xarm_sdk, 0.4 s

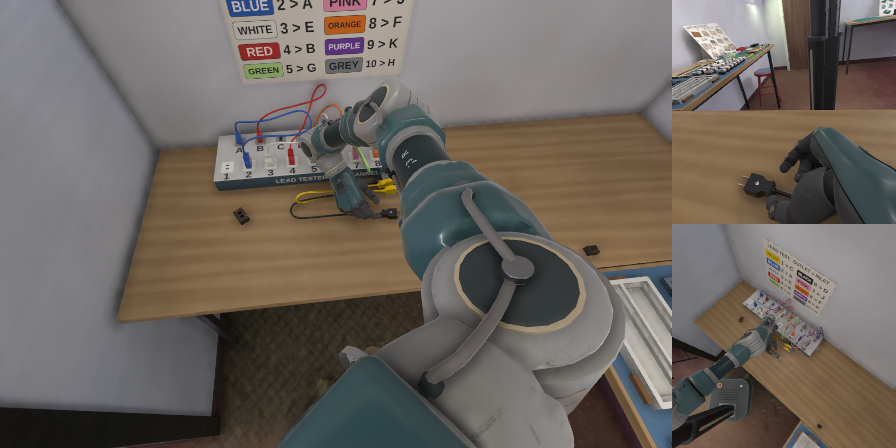R 362 -458 35, -49 -50 -71, -72 70 0, 18, tips 15 24 124, 15 69 124, 6 43 74, -10 40 66, -21 39 59. Base. Head -45 57. Camera 104 -54 694, 38 -38 -84, -71 -71 0
arm.set_servo_cartesian([362.1, -457.6, 35.5, 180.0, -44.4, -134.3])
arm.set_gripper_position(156)
arm.move_thumb(15.4, 23.7, 123.7)
arm.move_index(15.3, 69.4, 124.5)
arm.move_middle(6.5, 43.4, 73.9)
arm.move_ring(-9.8, 39.8, 65.8)
arm.move_little(-21.1, 38.9, 59.4)
base.move(0.0, 0.0, 0.0)
head.move(-44.8, 57.3)

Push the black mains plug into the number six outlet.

arm.set_servo_cartesian([346.9, -474.9, 15.2, 179.9, -44.2, -135.6])
arm.set_gripper_position(0)
arm.move_thumb(15.6, 33.1, 121.7)
arm.move_index(16.0, 59.9, 122.5)
arm.move_middle(5.7, 43.4, 73.2)
arm.move_ring(-9.9, 40.1, 65.5)
arm.move_little(-21.3, 39.1, 58.6)
